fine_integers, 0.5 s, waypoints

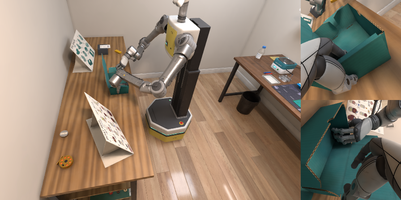R 581 -67 120, 75 -6 -66, 17 98 11, 23, tips 15 23 122, 17 77 123, 7 47 79, -11 44 71. L 597 131 28, 0 0 -100, 3 100 0, 3, tips 18 -46 131, 25 -65 134, 6 -66 132, -12 -65 130. Base. Camera 661 1278 1022, -22 -69 -69, -97 25 6
58090,-6710,11956,2599,22718,400,2263,1520,2332,12227,1695,7746,12338,695,4685,7939,-1079,4372,7062,59713,13099,2821,-416,-31402,34,335,1796,-4552,13145,2537,-6460,13409,643,-6555,13224,-1154,-6535,13031,0,0,0

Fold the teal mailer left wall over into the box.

54047,-1718,12453,7852,25917,1155,2283,1482,2328,12233,1745,7771,12377,696,4687,8013,-1080,4333,7143,59639,13163,2456,-556,-31405,64,0,1596,-7353,11745,2250,-4591,12668,611,-5890,12923,-1148,-6048,12847,22,-22,-3
